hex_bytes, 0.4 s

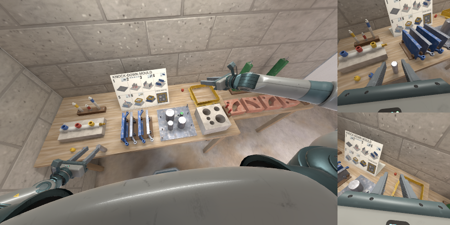R 237 499 562, -46 58 68, 83 0 56, 43. L -453 674 174, 5 62 78, 100 0 -7, 56. Base. Head -9 57. Camera 1617, 0 84 54, 100 0 0

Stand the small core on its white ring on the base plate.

800800800800800800A967DF80082D8068047F190E800800800800800
